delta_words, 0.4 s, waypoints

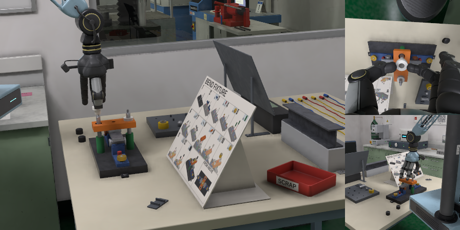R -268 457 1746, 0 100 0, -24 1 97, 23, tips 0 -26 158, 30 100 174, 0 20 159, -30 102 173. Base. Camera 642, -1 27 96, 100 4 0

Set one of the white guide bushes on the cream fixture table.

R right 33 up 15 away 41 ccw 3 close 15t500507497i500499500m500489495r500494503 B500500500
